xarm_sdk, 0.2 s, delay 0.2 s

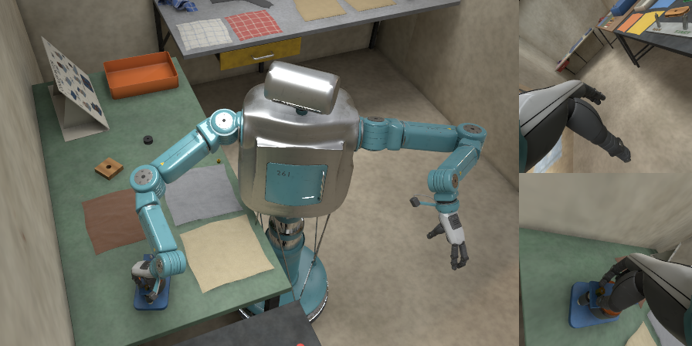R 466 -457 117, 1 0 -100, -50 -86 0, 8, tips 9 32 124, 21 65 125, 7 44 70. L 400 430 282, 0 0 -100, -88 -47 0, 96, tips 15 12 123, 21 -106 124, 4 -106 125. Base. Camera 1261 -132 1512, -68 1 -73, -3 100 3
right.set_servo_cartesian([466.4, -456.7, 117.0, -179.7, -0.4, -30.2])
right.set_gripper_position(68)
right.move_thumb(9.4, 31.7, 124.4)
right.move_index(20.7, 64.6, 125.3)
right.move_middle(6.8, 44.1, 70.2)
left.set_servo_cartesian([400.3, 429.9, 282.3, -179.9, -0.1, -62.1])
left.set_gripper_position(850)
left.move_thumb(15.2, 12.0, 123.1)
left.move_index(21.2, -105.7, 124.2)
left.move_middle(4.1, -106.2, 125.3)
base.move(0.0, 0.0, 0.0)

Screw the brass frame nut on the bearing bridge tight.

right.set_servo_cartesian([466.4, -457.0, 117.2, -179.7, -0.4, -30.2])
right.set_gripper_position(0)
right.move_thumb(11.8, 47.9, 122.3)
right.move_index(22.3, 47.9, 122.3)
right.move_middle(6.8, 44.0, 70.2)
left.set_servo_cartesian([400.4, 429.9, 282.3, -179.9, -0.1, -62.1])
